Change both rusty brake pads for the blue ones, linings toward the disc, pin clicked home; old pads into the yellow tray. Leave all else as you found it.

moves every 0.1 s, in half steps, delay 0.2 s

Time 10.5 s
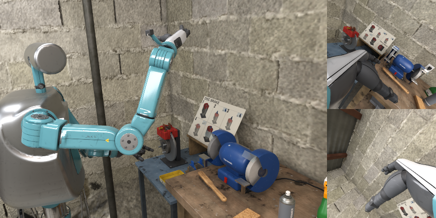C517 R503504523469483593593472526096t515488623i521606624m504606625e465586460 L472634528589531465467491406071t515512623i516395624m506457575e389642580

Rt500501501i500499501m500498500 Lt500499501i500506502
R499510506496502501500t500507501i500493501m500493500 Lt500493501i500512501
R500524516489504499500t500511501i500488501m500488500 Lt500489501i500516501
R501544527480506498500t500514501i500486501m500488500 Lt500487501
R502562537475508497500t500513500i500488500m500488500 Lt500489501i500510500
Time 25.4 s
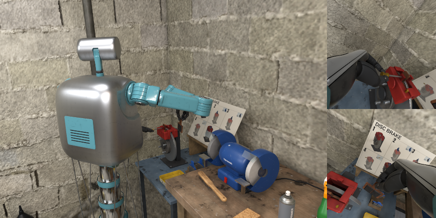C517 R520638653483596521594510534000t515540625i520555625m504555625e542593571 L471658666587531539544491411001t515464624i516443625m507455563e374645648

R486578424497516512500
R483578424498516514500
R486578424497516515500
R486580424497516515500
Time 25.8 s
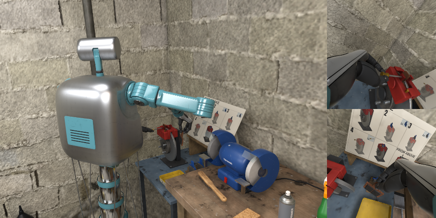C517 R520653636475594521596520521000t515540625i520555625m504555625e541591556 L471658667587531539544491411001t515464624i516443625m507455563e373645648

R486580424496516514500
R484578423496518514500
R486578424497518515500
R486578424498516514500
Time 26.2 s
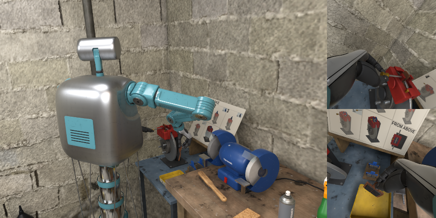C517 R516670620468592523595531509000t515540625i520555625m504555625e539590548 L471658666587531539544491411001t515464624i516443625m507455563e374645648

R488580428497516512500
R489582435497514512500
R492580458497508510500
R495574481
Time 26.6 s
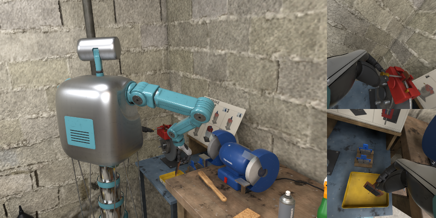C517 R513687605461589526591541497000t515540625i520555625m504555625e537590543 L471658666587531540544491411001t515464624i516443625m507455563e374645648

R499558496500502500500e494540518
R499538498
R501518502
hold
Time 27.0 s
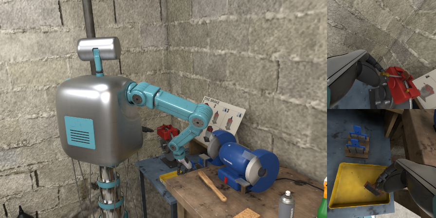C517 R512702599459587526589544493000t515540625i520555625m504555625e536598545 L471658666587531540544491411001t515464624i516443625m507455563e374645648

hold
hold
Rt501508497i500495498m500497499
R503500500t501500500i500499500m500499500
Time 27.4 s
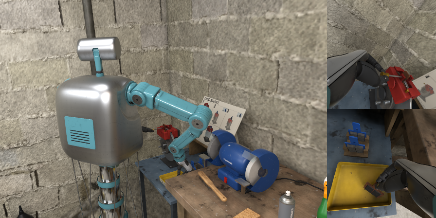C517 R512705599459587527589544493000t515540625i520555625m504555625e535600546 L471658667587531540544491411001t515464624i516443625m507455563e374645648

R512492498t500499500i500501500m500501500
R519480498t500499500i500502500m500502500
R517458499t500499500i500502500m500503500
R509436505500498500500t500498500i500503500m500503500
R503420523502494496500t500491500i500508500m500508500
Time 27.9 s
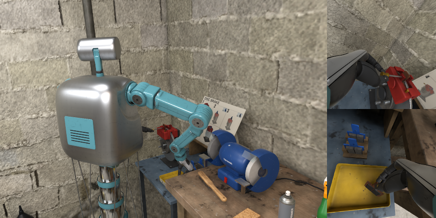C517 R514703599459587527590544493004t515538625i520557626m504556625e536598545 L471658666587531540544491411001t515464624i516443625m507455563e374645648

R498414545504492492500t500491499
R496416565507488489500t500493499i500505500m500505500
R493420575508486488500t500497499i501501500
R491422579507484487500
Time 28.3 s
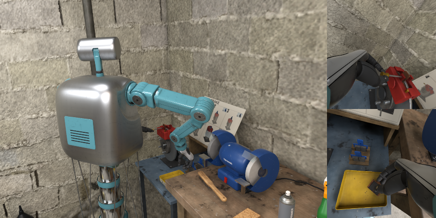C517 R515687603461588527591541497016t515532625i520563625m504563625e538589543 L471658666587531540544491411001t515464624i516443625m507455563e374645648

R492424580507484487500
R492424580507484487500
R492422580507484487500
R491422579507484487500e509516549
